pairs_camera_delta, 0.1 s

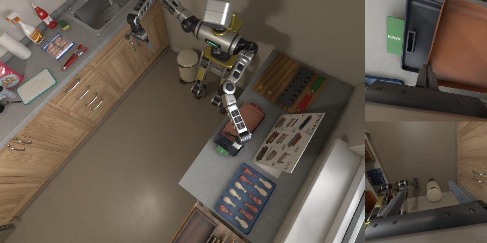R -285 -561 1279, 9 32 94, -81 -53 26, 110. L 369 153 1194, 10 32 94, 64 -75 18, 3. Base. Camera 1281, -9 -32 -94

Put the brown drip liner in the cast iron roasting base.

R: position x=+0 y=+0 z=-1 | L: position x=-18 y=+24 z=-3 rotation rx=+0.0 ry=-0.2 rz=+0.0 grip=-3
